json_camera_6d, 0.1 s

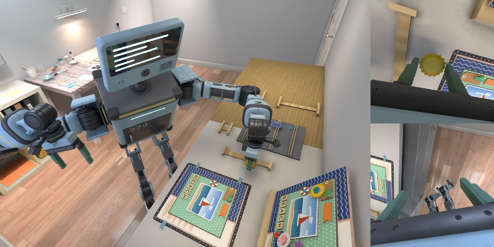R -413 148 772, 28 82 50, -96 20 21, 110. L 294 176 919, 7 77 63, -43 60 -68, 54. Base. Camera 819, -7 -77 -63
{"right": {"position": [-0.413, 0.148, 0.772], "rotation": [-0.073, 0.536, -0.841, -0.958, 0.196, 0.208], "gripper": 0.110}, "left": {"position": [0.294, 0.176, 0.919], "rotation": [0.902, 0.218, -0.373, -0.426, 0.597, -0.680], "gripper": 0.054}, "base": [0.000, 0.000, 0.000]}

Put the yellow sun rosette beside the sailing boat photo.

{"right": {"position": [-0.413, 0.148, 0.772], "rotation": [-0.073, 0.536, -0.841, -0.958, 0.197, 0.208], "gripper": 0.110}, "left": {"position": [0.244, 0.207, 0.897], "rotation": [0.896, 0.227, -0.382, -0.438, 0.594, -0.675], "gripper": 0.053}, "base": [0.000, 0.000, 0.000]}
